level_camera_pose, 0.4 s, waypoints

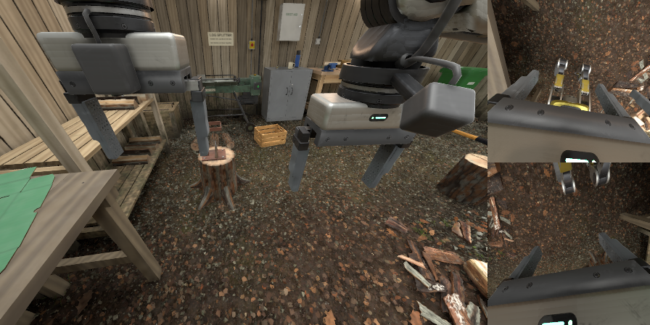R 137 166 187, 0 100 0, -100 0 -6, 110. L -116 112 193, 0 100 0, 100 0 6, 110. Base. Head -4 36. Camera 1225, 0 58 81, 100 0 0
R534542297500600500400500494110 L471528298500600500600500506110 B500500500 E500500

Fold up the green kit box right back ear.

B626498482
